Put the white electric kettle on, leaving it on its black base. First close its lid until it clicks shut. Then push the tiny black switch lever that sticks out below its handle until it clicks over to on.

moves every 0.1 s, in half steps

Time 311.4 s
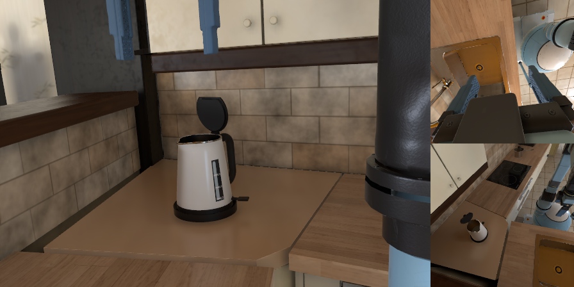C512 R485499369500600500597500476094e587459329

R500498500500500500460
R503500511502498501460
R509502532504494501460
R516506555506488502460
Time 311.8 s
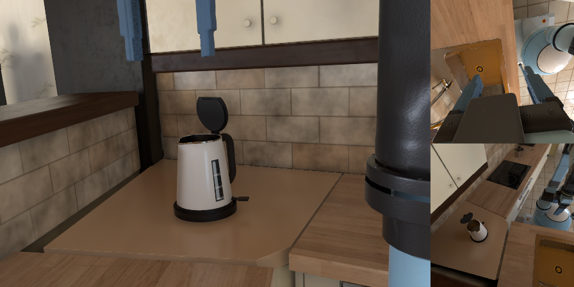C512 R487500374499600502598501479075e587459329

R522510576508486502460
R525512594511484504460
R528512605513480504460
R529512610514480502460
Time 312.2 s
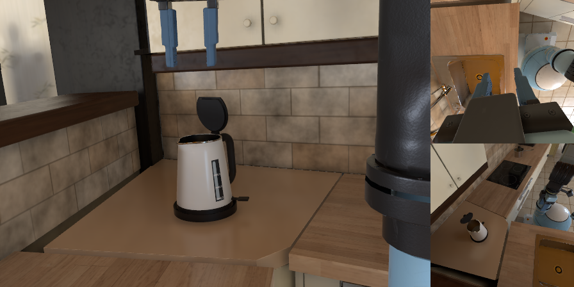C512 R492503394496600509600504492039e587459329

R529514614514480502460
R529516614516480503465
R529514614517480505500
R528514611517482505500
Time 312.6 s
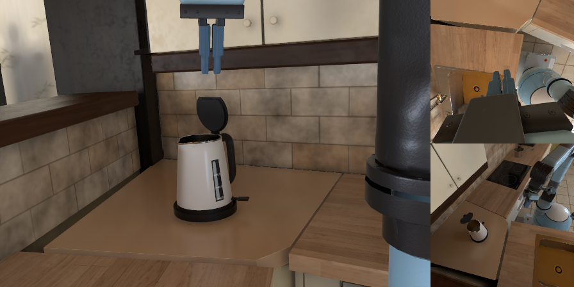C512 R498506418492598519599507507003e585459332

R528516611516482503500
R526516613518482503500
R525516615517482505500
R526516613519482506500
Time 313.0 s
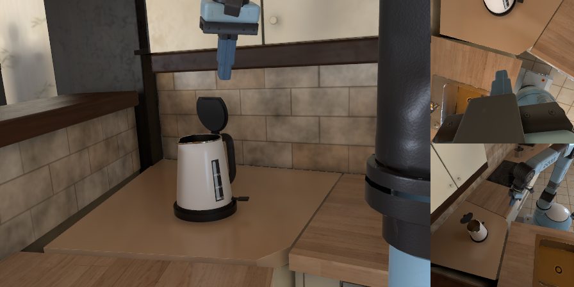C512 R504510442486595528597508521000e581459337

R523516614519482506500
R521516613520482504500
R521518615520484504500
R519518613521484507500e468510542
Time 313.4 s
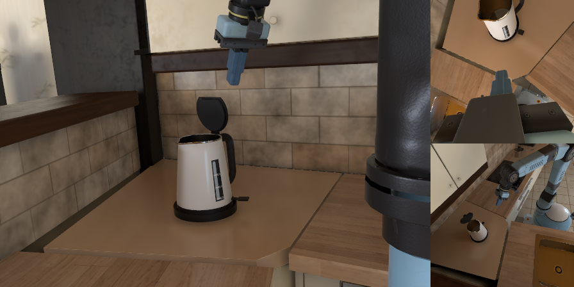C512 R508514466478590538594508535000e576461345

R517520612521484507500
R513520613521484507500
R510522614521484507500
R509526614521484507500
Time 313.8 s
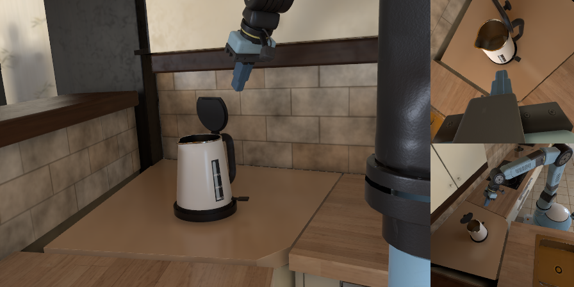C512 R512519490470583547588506546000e570464356

R505526613522484509500
R500530613522486509500
R493532609522486509500
R487536601520486508500
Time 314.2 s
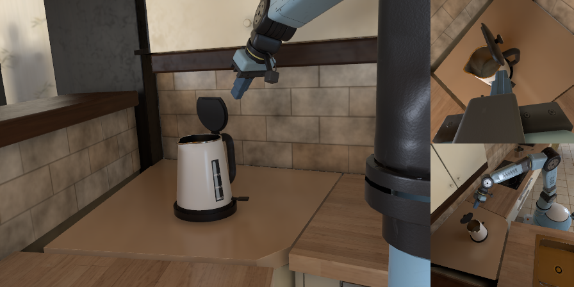C512 R512526513460573555583503556000e566469372

R485534589520488508500
R480528569517490507500
R480522550513492506500
R485512529510496503500e496516526
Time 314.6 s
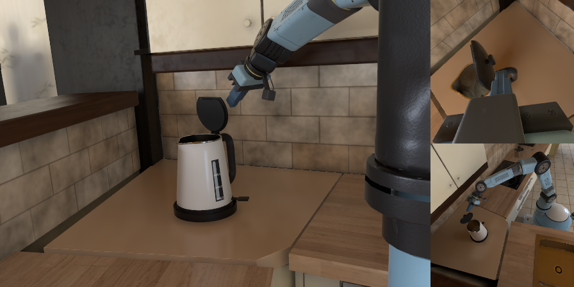C512 R508533527453565560579500562000e567475386

R492506512e493506508
Re497502501
R501498498499500502500
hold
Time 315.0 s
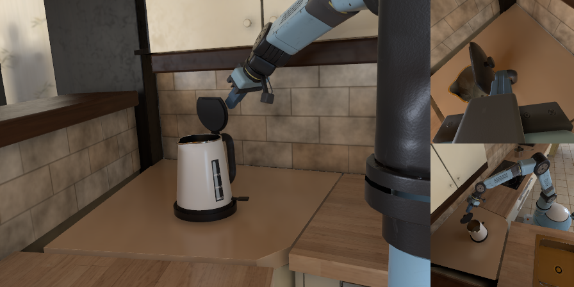C512 R508533528453564560578500562000e566476387

hold
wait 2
R499494497
hold
hold
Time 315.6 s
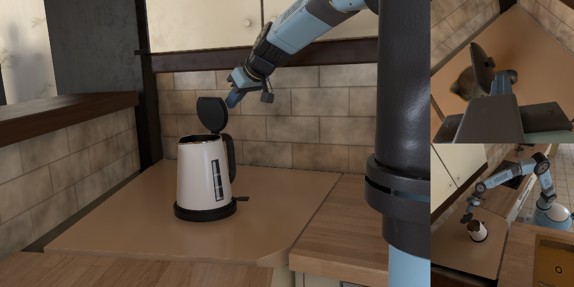C512 R508533527453564560578500562000e566476387

hold
R493500489
R486502479
R475500471
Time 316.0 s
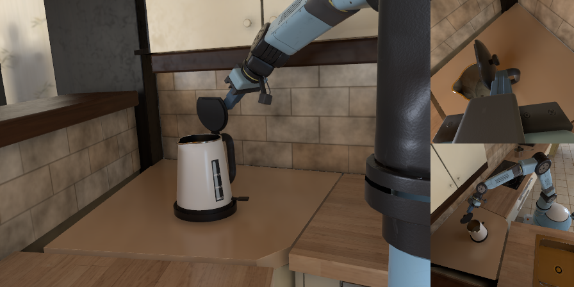C512 R506533525453564560578500562000e566475385

R470502468
R461510463
R459520462
R463532465
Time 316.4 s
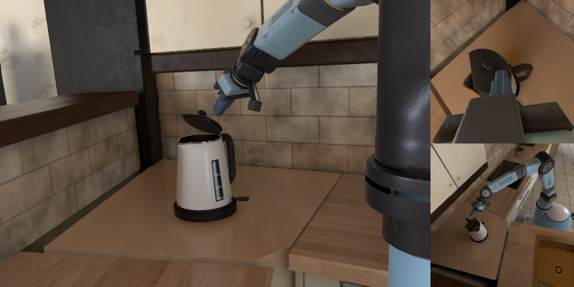C512 R498537517453564560578500562000e564474381

R468538469
R475540473
R479538479
R484530485
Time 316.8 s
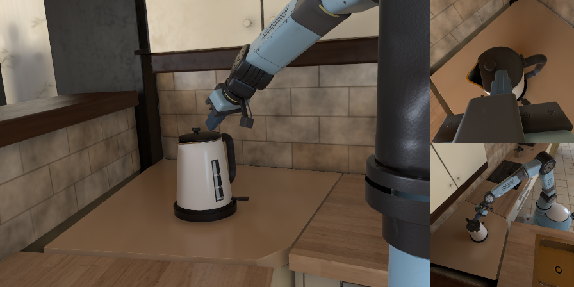C512 R493546513453564560578500562000e563473380

R488522490
R494514492
R497510495
hold
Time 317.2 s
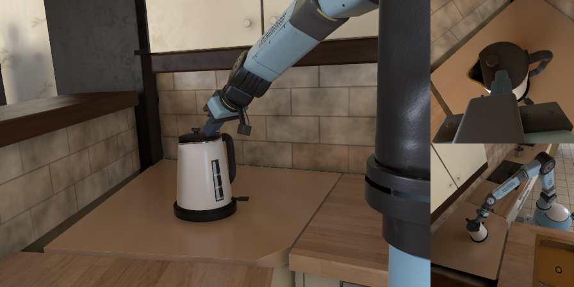C512 R492549512453564560579500562000e563474380

hold
R505482497497500497500
R516464495495498496500
R544458493494498494500e507488477
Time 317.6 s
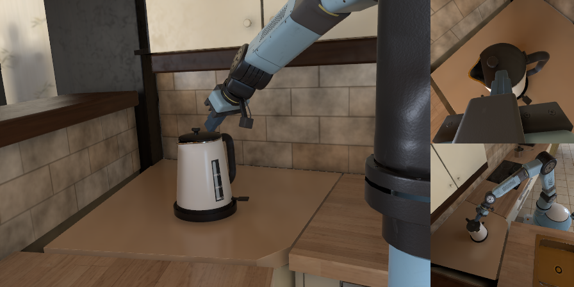C512 R494544511453566559578500563000e562473379

R571478493492500493500e519488481
R580520493490498493500e524494497
R578560499490498493500
R558592508490498491500
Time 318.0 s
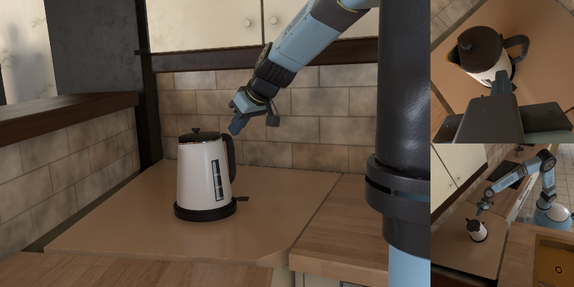C512 R510552510457573553577500563000e567472378

R537606509490500491500
R518612510488500490500
R508612507488498490500
R502602507490498493500
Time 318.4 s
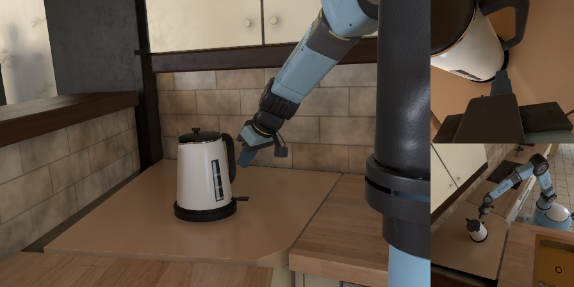C512 R514575513461579547577500564000e565477388

R498590506492500493500
R494568500494500494500e477526533
R492548498e481520521
R497524497
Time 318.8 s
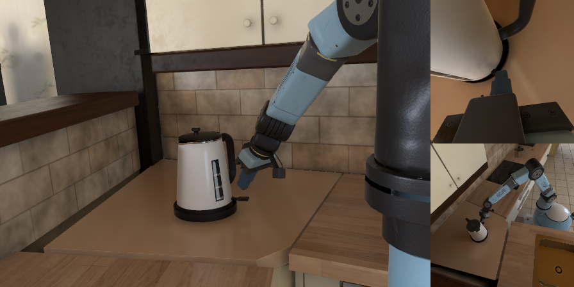C512 R513589513464582544577500564000e561483396

R501508498498500499500
hold
hold
R500496500
R498502499
